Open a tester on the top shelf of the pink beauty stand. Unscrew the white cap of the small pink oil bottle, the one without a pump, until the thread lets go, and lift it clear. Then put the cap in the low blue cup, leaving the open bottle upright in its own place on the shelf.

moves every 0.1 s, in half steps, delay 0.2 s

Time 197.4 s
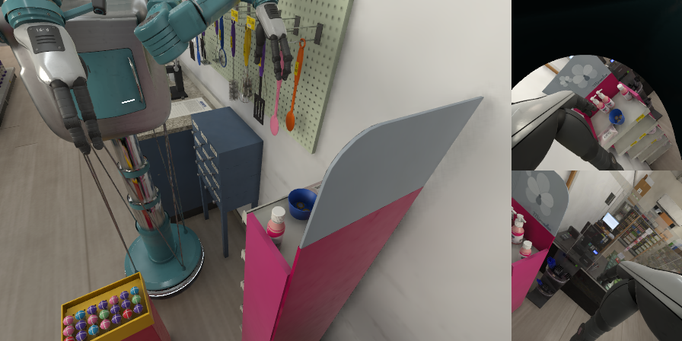C541 R441552340500600500548500412096t515488623i521606624m504606625e359525361 L516553419500600500452500588096t515512623i521394624m504394625e453538415

hold
Re496486501
Re490466503
Re487452506
Re488448510
Re490448514
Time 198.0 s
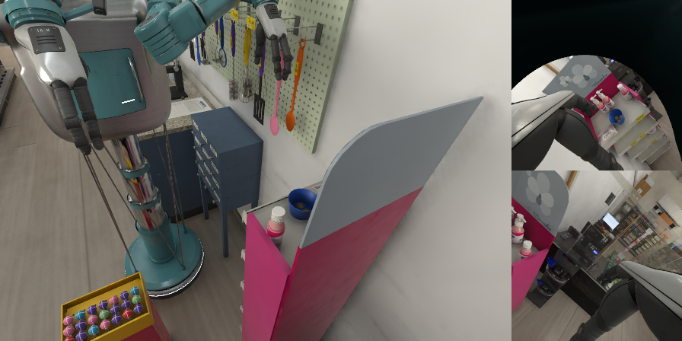C541 R441552340500600500548500412096t515488623i521606624m504606625e357519362 L516553419500600500452500588096t515512623i521394624m504394625e453538415

Re493448517
R500500500t500502501i500498501m500498500e495454516 Lt500498501i500502501m500502500
R506504506505498494500t500507501i500493501m500492500e494474508 L492500494t500493501i500507501m500508500
R512510513509498489500t500511501i500489501m500488500 L483504484t500489501i500511501m500512500
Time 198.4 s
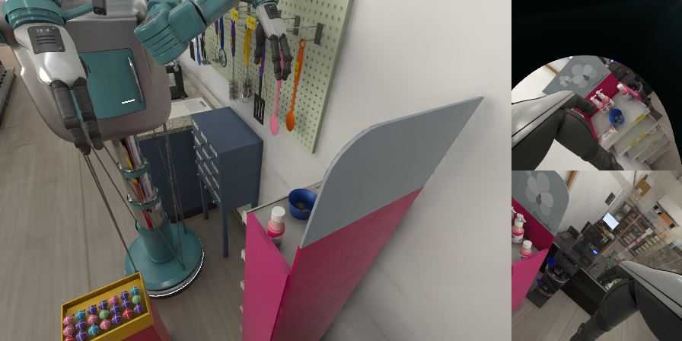C541 R441552340500600500548500412096t515488623i521605624m504606625e356509365 L516553419500600500452500588096t515511623i521395624m504394625e453538415

R520522525516496476500t500513500i500487500m500488500 L486514460499500498500t500487500i500513500m500512500e480540498
R532534536525492465500t500512500i500489500m500488500 L493526435498500499500t500488500i500511500m500512500e488570502
R542544548531490457500t500509501i500495501m500496500 L502538416496500499500t500488500i500511500m500512500e492580507
R550548554534488452500t500503500i500499500m500499500 L507544406493500498500t500490500i500506500m500504500e495578512
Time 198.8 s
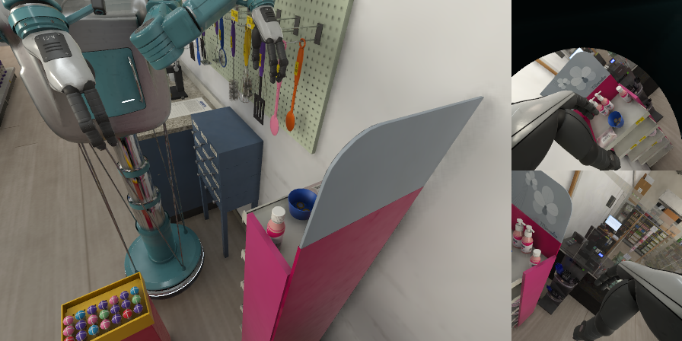C541 R445555345512599509550501414075t515502624i521591625m504593625e354510364 L514555413501600500452501588075t515498624i521409625m504407625e450541414

R550548556535488450500t500505500i500499500m500499500 L508546403493500496500t500498500i500501500m500501500e498572515
R550552556537488449500t501518498i500489499m500493499 L508548402493500496500t500499500i500501500m500501500e501566518
R551552558537490449500t500499500i500499500m500497500 L507546400493500498500t501486498i500510499m500507499e511560522
R551554558537490449500 L510546401493500498500t500499500i500501500m500502500e517552522
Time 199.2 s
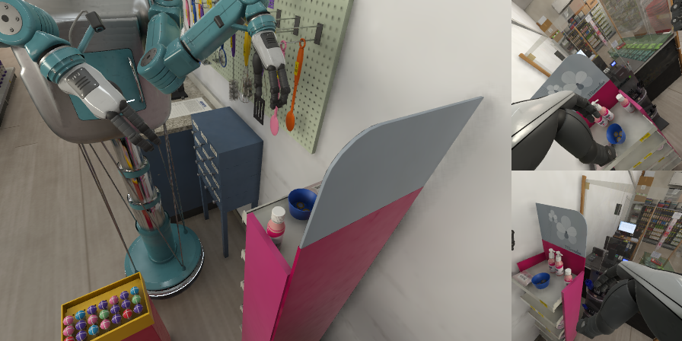C541 R458566359546581537559503420058t515513624i521585626m504587625e348528357 L515565391503600496452505588059t515490624i521416626m504415625e449560417

R553554557537488449500 L511548400493500496500i500499500m500501500e523546522
R555554558537488449500 L511546400493500496500e530538524
R555554558537488449500 L510546403491500497500e537528524
R555556558537490449500 L511548407491500497500e542520523
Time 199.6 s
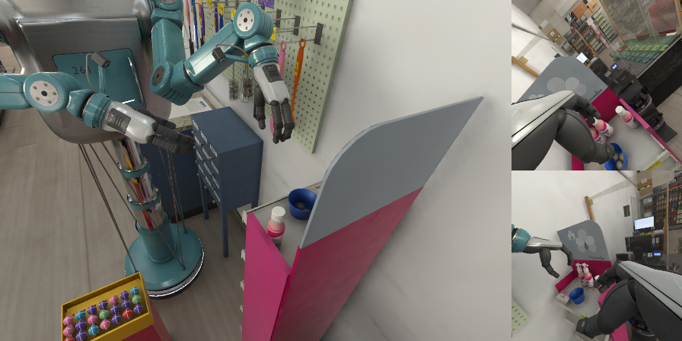C541 R470576372565547560567501426064t515508625i521587626m504586625e350551358 L517575369505600493452508587054t515488624i521418625m504418625e454570422

R554552555534492452500 L514552414e546512521
R548546548529492458500 L517554426495500497500e550504520
R536532535522494468500 L519554440e548496519
R522520525514496479500 L521554452e543488516
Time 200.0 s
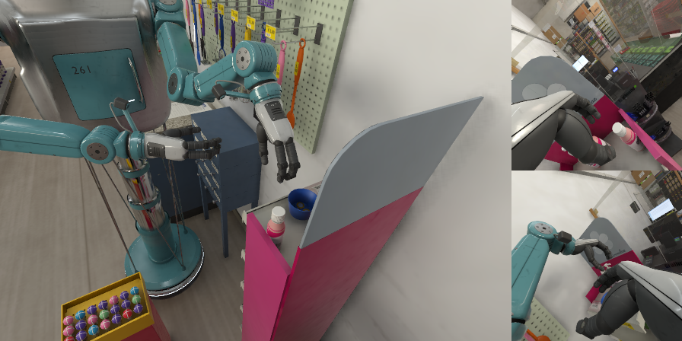C541 R481585384570507571572495430064t515507625i521587626m504586625e362566367 L519586351506599490452512587055t515488624i521418625m504418625e464572426

R508508512507498489500 L517542468e530486508
R501502504 L513528479
L507512489
hold
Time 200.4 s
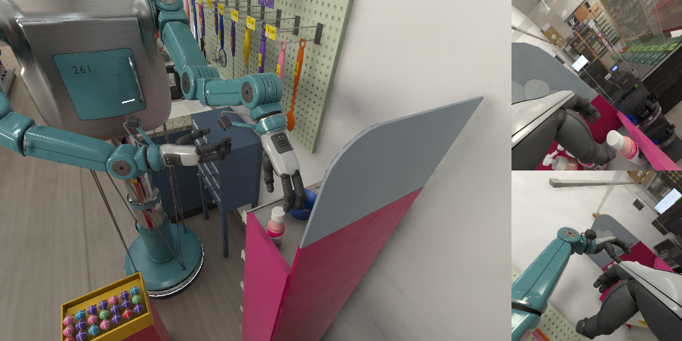C541 R484588387568495573573493432064t515507625i521587626m504586625e367569372 L523596344506599489452513587055t515488624i521418625m504418625e470569428

L502498499
hold
L500500500t500498500i500502500m500502500
L501508502t500495500i500505500m500505500
L499520502i500505500
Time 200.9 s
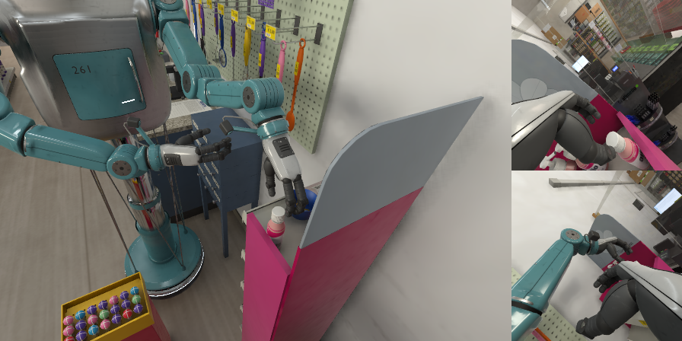C541 R484588388568496573572493431064t515507625i521587626m504586625e367569372 L523597343506599488452513587055t515488624i521418625m504418625e470569428

L499534504t500495500i500505500m500505500
L499546504t500496500i500505500m500505500
L501542504t500496500i500505500m500505500
L502530501t500496500i500505500m500505500
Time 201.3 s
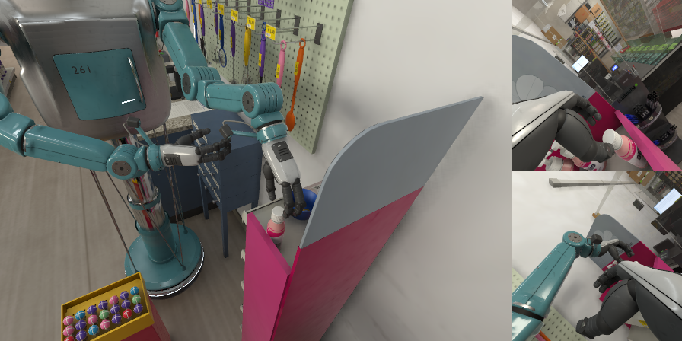C541 R484588387568496573572493431064t515507625i521587626m504586625e367569372 L523600344507599488452514587045t515483624i521423625m504423625e470571429

L500516500t500496500i500505500m500505500
Lt500496500i500505500m500505500
Lt499496500i500505500m500505500
Lt499496500i500505500m500505500
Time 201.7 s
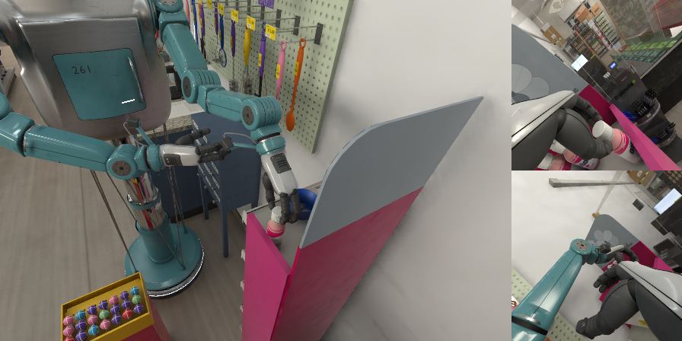C541 R484588387568496573572493431064t515507625i521587626m504586625e367569372 L523607344506599488452513587033t516478624i521431625m504430625e469573430

Lt500495500i500505500m500505500
Lt500500499i500501500m500505500
Lm500505500
Lt500495499i500504499m500500499
